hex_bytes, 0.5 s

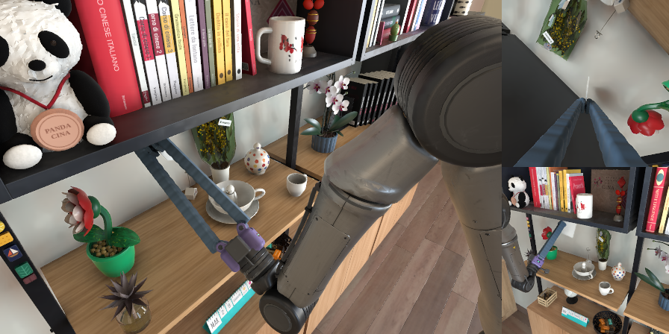R -207 303 541, -68 -49 55, -72 56 -40, 0. Camera 586, 0 55 83, 100 0 0

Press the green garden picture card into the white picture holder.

9126A4888AB0B8496EFF9
